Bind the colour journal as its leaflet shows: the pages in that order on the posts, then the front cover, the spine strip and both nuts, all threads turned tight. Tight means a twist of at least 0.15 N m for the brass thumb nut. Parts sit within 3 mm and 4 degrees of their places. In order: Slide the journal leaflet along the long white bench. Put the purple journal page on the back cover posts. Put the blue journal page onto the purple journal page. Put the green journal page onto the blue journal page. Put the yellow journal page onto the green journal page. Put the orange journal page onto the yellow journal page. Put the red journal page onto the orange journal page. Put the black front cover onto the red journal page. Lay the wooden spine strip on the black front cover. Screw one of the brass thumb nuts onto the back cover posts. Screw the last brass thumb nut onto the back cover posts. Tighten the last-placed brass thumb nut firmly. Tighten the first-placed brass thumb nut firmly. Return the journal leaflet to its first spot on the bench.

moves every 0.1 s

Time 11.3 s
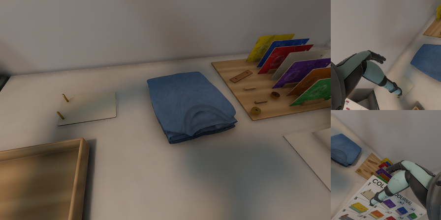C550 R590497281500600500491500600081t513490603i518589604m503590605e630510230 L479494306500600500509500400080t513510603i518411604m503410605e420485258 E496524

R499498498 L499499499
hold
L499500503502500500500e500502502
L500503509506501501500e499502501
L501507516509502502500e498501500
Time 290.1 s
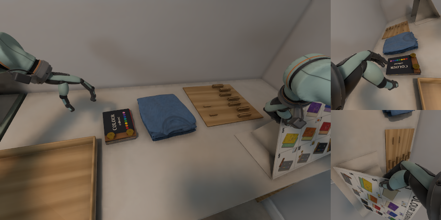C542 R597563323575565488470550581000t512533605i517543606m503544605e628523261 L444576335531593479437503422055t513495604i518427605m503427605e406534255 E476526

R474498492500501500500
R475498492
R480498493
R486498495
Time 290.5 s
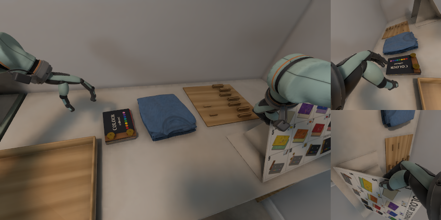C542 R588563320575565488470550582000t512533605i517543606m503544605e626520267 L445576335531593479437503422055t513495604i518427605m503427605e407534255 E476526

R492498497
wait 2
Rt502512496i500491497
Rt501504499i500497499m500499500
R499497499t500499500i500501500m500501500
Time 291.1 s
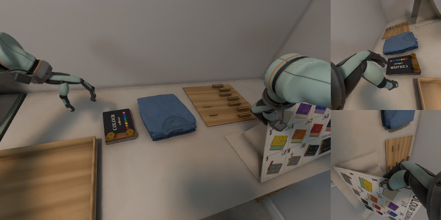C542 R587563320575565488470550582000t512532605i517544606m503544605e625520269 L445576335531593479437503422055t513495604i518427605m503427605e407534255 E476526

Rt500499500m500502500
Rt500498500i499502500m500502500
R499498498t500498500i499502500m500503500
Rt500495499i499507499m500506500
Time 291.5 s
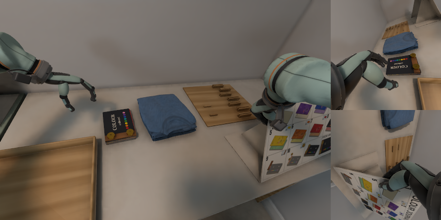C542 R587562320575565488470550581004t512530605i516546606m503547605e625520269 L445576335531593479437503422055t513495604i518427605m503427605e407534255 E476526

Rt501490499i500514500m500511500
Rt501488500i501515500m500513501
Rt501491500i502511500m500509500
Rm500505500
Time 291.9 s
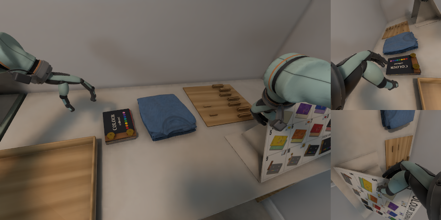C542 R587562320575565488470550581027t513519605i517560606m503559605e625520269 L445576335531593479437503422055t513495604i518427605m503427605e407534255 E476526

Ri501501500
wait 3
R499497499
R498496499
R494494499
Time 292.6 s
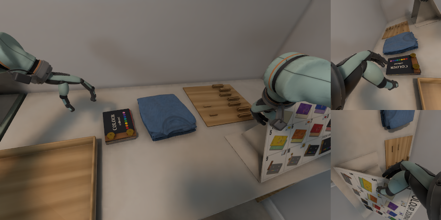C542 R587562320575565488470550581030t513518604i518561606m503561605e625520270 L445576335531593479437503422055t513495604i518427605m503427605e407534255 E476526

R490492500
R484488500
R479485500
R475485500
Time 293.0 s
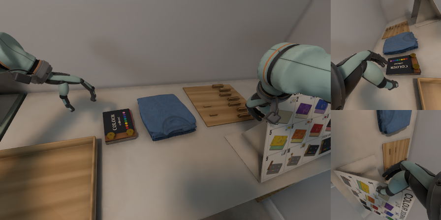C542 R581559321575565488470550582030t513518604i518561606m503561605e621519276 L445576335531593479437503422055t513495604i518427605m503427605e407534255 E476526

R472486499
R475489498
R482493498
R491496498
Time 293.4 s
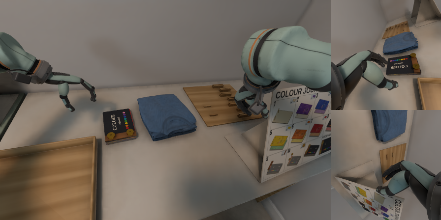C542 R570554320575565488470550581030t513518604i518561606m503561605e615517285 L445576335531593479437503422055t513495604i518427605m503427605e407534255 E476526

R497497498
hold
hold
hold
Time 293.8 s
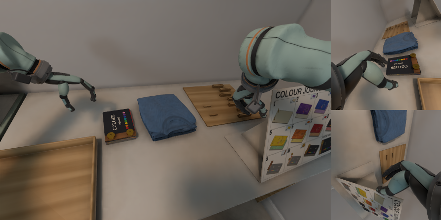C542 R569554320575565488470550582030t513518604i518561606m503561605e614516285 L445576335531593479437503422055t513495604i518427605m503427605e407534255 E476526

hold
hold
hold
hold
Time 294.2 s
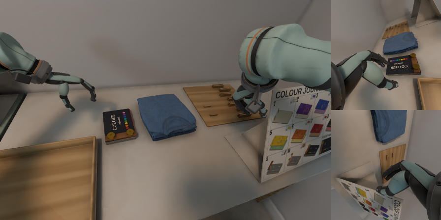C542 R569554320575565488470550581030t513518604i518561606m503561605e614516285 L445576335531593479437503422055t513495604i518427605m503427605e407534255 E476526

hold
hold
hold
hold
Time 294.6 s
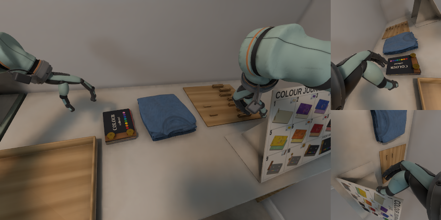C542 R569554320575565488470550581030t513518604i518561606m503561605e614516285 L445576335531593479437503422055t513495604i518427605m503427605e407534255 E476526

done
